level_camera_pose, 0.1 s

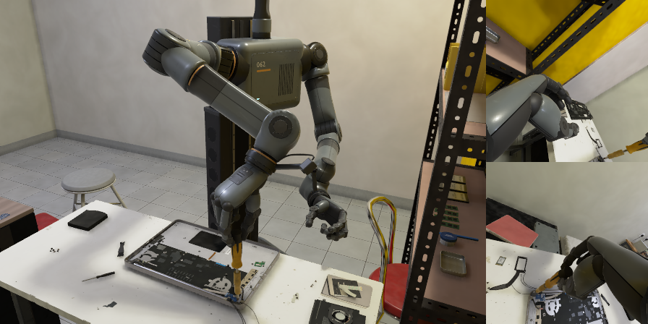R -12 405 609, -5 100 -3, -83 -6 -56, 6, tips 18 31 122, 25 62 124, 6 45 63, -14 43 56. L 196 501 794, -56 4 -83, -83 -9 55, 40, tips 16 -18 123, 26 -75 124, 6 -75 124, -13 -40 67. Camera 582, 0 38 92, 100 -1 0
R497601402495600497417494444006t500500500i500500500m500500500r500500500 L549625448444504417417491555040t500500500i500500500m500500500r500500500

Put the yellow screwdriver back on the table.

R496601402496600496434494425000t503516495i499486495 Lm500501500r500500499
